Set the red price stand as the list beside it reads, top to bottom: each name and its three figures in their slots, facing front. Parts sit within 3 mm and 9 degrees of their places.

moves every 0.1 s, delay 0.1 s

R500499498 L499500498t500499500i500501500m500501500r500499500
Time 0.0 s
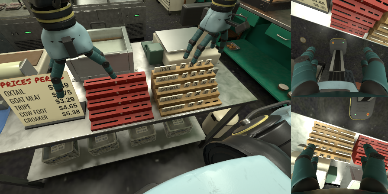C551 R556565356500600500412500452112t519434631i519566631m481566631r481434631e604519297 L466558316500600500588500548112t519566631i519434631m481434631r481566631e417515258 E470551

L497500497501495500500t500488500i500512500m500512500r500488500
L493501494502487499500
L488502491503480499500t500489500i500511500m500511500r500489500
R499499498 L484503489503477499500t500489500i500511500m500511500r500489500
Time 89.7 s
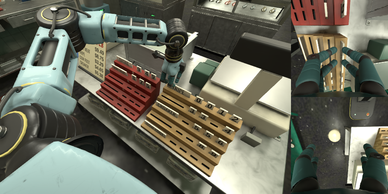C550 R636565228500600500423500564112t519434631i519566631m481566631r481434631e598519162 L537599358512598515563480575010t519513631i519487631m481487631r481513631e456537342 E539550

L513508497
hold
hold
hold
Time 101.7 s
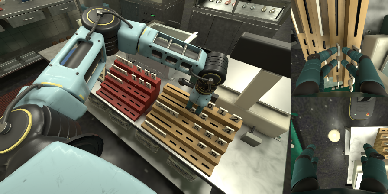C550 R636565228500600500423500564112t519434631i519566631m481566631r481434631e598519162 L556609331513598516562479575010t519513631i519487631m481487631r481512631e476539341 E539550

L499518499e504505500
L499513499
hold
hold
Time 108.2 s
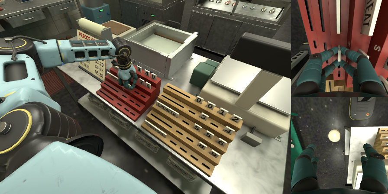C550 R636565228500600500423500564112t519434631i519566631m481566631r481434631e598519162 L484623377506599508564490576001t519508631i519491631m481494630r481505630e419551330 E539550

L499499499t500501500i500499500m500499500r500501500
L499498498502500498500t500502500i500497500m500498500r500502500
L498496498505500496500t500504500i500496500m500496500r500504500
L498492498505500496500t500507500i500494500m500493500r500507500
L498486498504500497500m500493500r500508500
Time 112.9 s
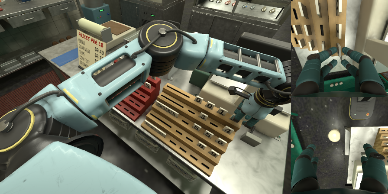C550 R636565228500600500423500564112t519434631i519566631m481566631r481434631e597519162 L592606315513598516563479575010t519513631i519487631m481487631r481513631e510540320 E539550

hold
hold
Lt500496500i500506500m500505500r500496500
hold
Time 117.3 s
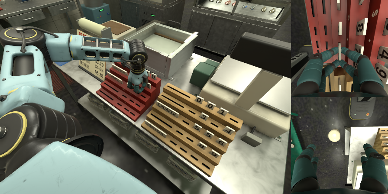C550 R636564228500600500423500564112t519434631i519566631m481566631r481434631e598519162 L495618367496598517564489576000t519509631i519492631m481495630r481505630e426547335 E539550

hold
L499500499
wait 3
L500500499
hold
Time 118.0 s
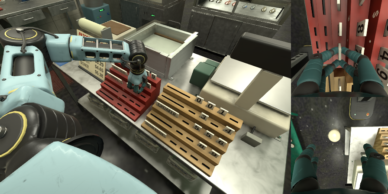C550 R636564228500600500423500564112t519434631i519566631m481566631r481434631e598519162 L495618367496598517564489576000t519509631i519492631m481495630r481505630e426547335 E539550

L500500499
hold
L500499499t500488495i500521488
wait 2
L499500499499500500500
L499502500498500501500
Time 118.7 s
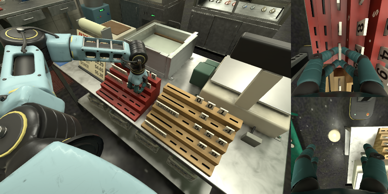C550 R636564228500600500423500564112t519434631i519566631m481566631r481434631e598519162 L495618367496598517564489576000t519509631i519492631m481495630r481505630e426547335 E539550

L500504500
L501505499
L500506499498500499500
L499505500496500496500
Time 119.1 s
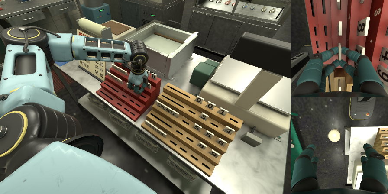C550 R636564228500600500423500564112t519434631i519566631m481566631r481434631e598519162 L496619367495599515564491576000t519509631i519492631m481495630r481505630e427547335 E539550

L497505501494500493500
L496506501493501491500
L496506502494501492500
L497504501496500494500
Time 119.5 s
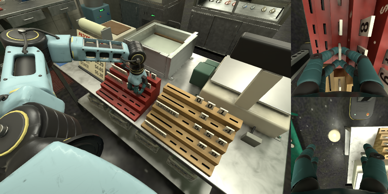C550 R636564228500600500423500564112t519434631i519566631m481566631r481434631e598519162 L495621367501600510564492576000t519509631i519492631m481495630r481505630e425548334 E539550

hold
hold
hold
L499499499t500489495i500519489m500515492r500486492
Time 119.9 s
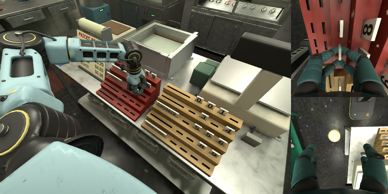C550 R636564228500600500423500564112t519434631i519566631m481566631r481434631e598519162 L495622367506600506564491577000t519509631i519492631m481495630r481505630e424549333 E539550

L499499499501500499500t500495498i500509496m500507497r500493497
L498498499503500497500t500501500i500499500m500499500r500501500
L498495498505500496500t500503500i500497500m500497500r500502500
L498489498505500496500t500505500i500496500m500496500r500504500
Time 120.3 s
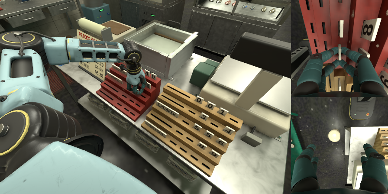C550 R636564228500600500423500564112t519434631i519566631m481566631r481434631e598519162 L495622367507600507563490577002t519510631i519492631m481494630r481506630e423549333 E539550

L499484496t500507500i500493500m500493500r500507500
L504480489t500505500m500493500r500507500
L512479478t500502500i500496500m500494501r500506501
L525483466501501500500
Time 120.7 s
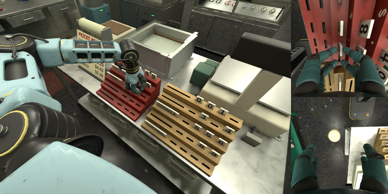C550 R636564228500600500423500564112t519434631i519566631m481566631r481434631e598519162 L495618366510599511563485576014t519516631i519486631m481488630r481512630e420550331 E539550

L537488456t500497501i500503500m500501501r500499501e520486513
L545494450t500497499i500507498m500505498r500495498e531483519
L549499448500500499500t500497500i500502500m500502500r500498500
L551502448500500499500
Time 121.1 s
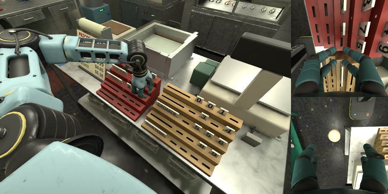C550 R636564228500600500423500564112t519434631i519566631m481566631r481434631e598519162 L507614352510599513563484575010t519514631i519488631m481487631r481512631e428545336 E539550

L552503448500500499500
L552503447i500499500
L552503447500500499500
L552503447e571490510
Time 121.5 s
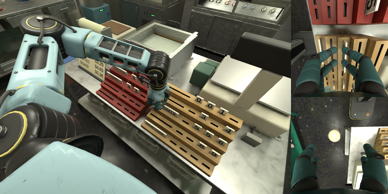C550 R636564228500600500423500564112t519434631i519566631m481566631r481434631e598519162 L521614338510599514563483576010t519513631i519487631m481487631r481513631e441542341 E539550

L553504447501500498500e575493504
L553504447e575494498
L553504447
L552503447
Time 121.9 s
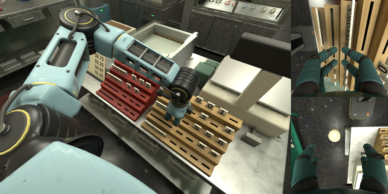C550 R636565228500600500423500564112t519434631i519566631m481566631r481434631e598519162 L539616319511598515563481575010t519513631i519487631m481487631r481513631e470539342 E539550

L552503447
L552504448500500498500
L552506449
L549509453501500498500
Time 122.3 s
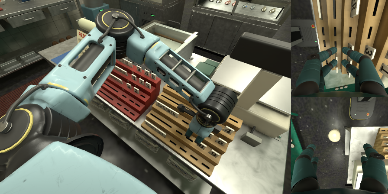C550 R636565228500600500423500564112t519434631i519566631m481566631r481434631e598519162 L554617305511598515563481575010t519513631i519487631m481487631r481513631e487540337 E539550

L544513460
L533515472
L521515483
L511511493
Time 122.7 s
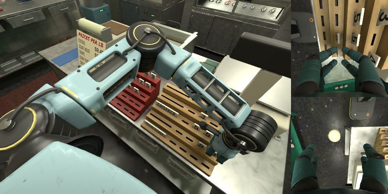C550 R636565228500600500423500564112t519434631i519566631m481566631r481434631e597519162 L568621292512598516563480575010t519513631i519487631m481487631r481513631e503544328 E539550

hold
hold
hold
hold
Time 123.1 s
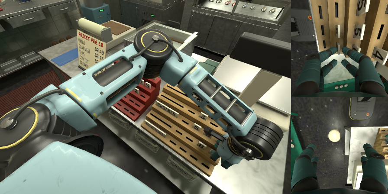C550 R636564228500600500423500564112t519434631i519566631m481566631r481434631e598519162 L571623290512598516563480575010t519513631i519487631m481487631r481513631e506546326 E539550

L499507499e502500498
L499514499
L499519499
L499518499
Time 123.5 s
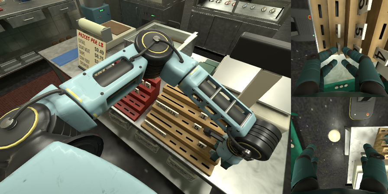C550 R636564228500600500423500564112t519434631i519566631m481566631r481434631e598519162 L571626290513598516563480575010t519513631i519487631m481487631r481513631e507547325 E539550

L499513500
L498507500500500499500
hold
Lt500495500i500504500m500505500r500495500
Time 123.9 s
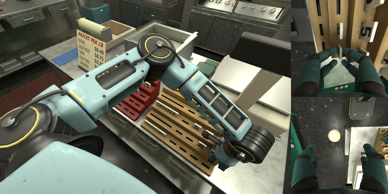C550 R636564228500600500423500564112t519434631i519566631m481566631r481434631e597519162 L571630290513598516563479575010t519513631i519487631m481487631r481513631e508548325 E539550

hold
Lt500495500i500504500m500505500r500495500
L499499499m500505500r500495500
Lt500499499m500501499r500499499
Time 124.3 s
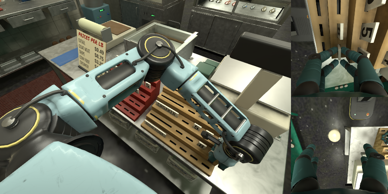C550 R636564228500600500423500564112t519434631i519566631m481566631r481434631e598519162 L571630290513598516563479575004t519509631i519489631m481491631r481509631e508548325 E539550

Lt500494497i500509496m500508496r500493496
Lt500490495i500516492m500514492r500486492
Lt500487494i500520490m500518491r500482491
Lm500516491
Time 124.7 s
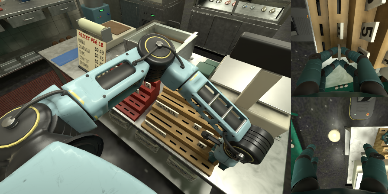C550 R636564228500600500423500564112t519434631i519566631m481566631r481434631e597519162 L571630290513598516563479575001t519508630i519490631m481494630r481506630e508548325 E539550

Li500518491r500484492
hold
Lt500489495
L498498500
L497490499
L496480498
L492470497500500501500
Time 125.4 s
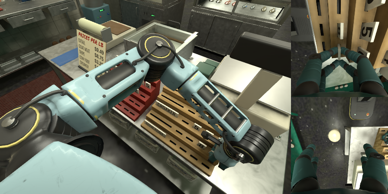C550 R636564228500600500423500564112t519434631i519566631m481566631r481434631e597519162 L571629289513598516563479575000t519507630i519491631m481494630r481505630e507548325 E539550

L486463498
L475460507500500502500
L464461518500500503500
L455470532500500504500
